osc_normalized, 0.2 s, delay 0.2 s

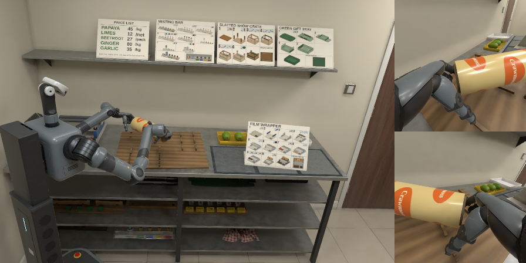R 724 -122 163, 16 50 -85, 99 -12 12, 65, tips 17 -13 122, 28 94 127, 6 44 75, -13 40 67. L 720 166 163, 14 -51 -85, -99 -11 -9, 72, tips 17 13 122, 29 -107 123, 6 -44 75, -13 -40 67. Base. Camera -676 -1391 1131, 74 52 -43, 60 -80 6

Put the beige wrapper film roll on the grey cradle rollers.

[0.000, 0.000, 0.000, 0.000, 0.000, 0.000, -0.38, 0.000, 0.000, 0.000, -0.001, 0.008, -0.003, 0.000, 0.000, 0.000, 0.000, 0.000, 0.000, 0.000, 0.000, 0.000, 0.000, 0.000, 0.000, -0.52, 0.000, 0.000, 0.000, 0.000, 0.000, 0.000, 0.000, 0.000, 0.000, 0.000, 0.000, 0.000, 0.000, 0.000, 0.034]
